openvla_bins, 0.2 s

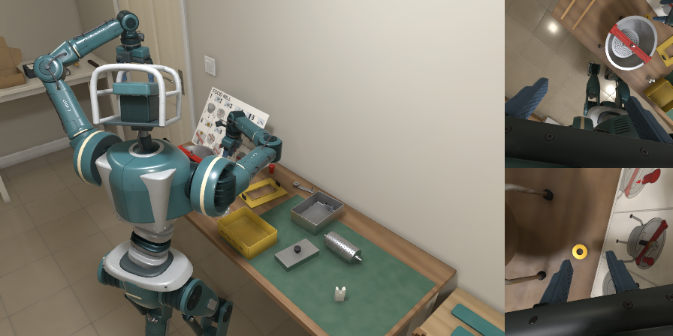R -112 -51 1785, -23 75 62, 42 -50 76, 48. L -421 -324 1463, 0 83 55, 93 21 -31, 110. Base. Camera 1020, 0 -83 -55

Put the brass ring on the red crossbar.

122 141 130 128 128 128 88 128 128 128 128 128 128 255 128 128 128
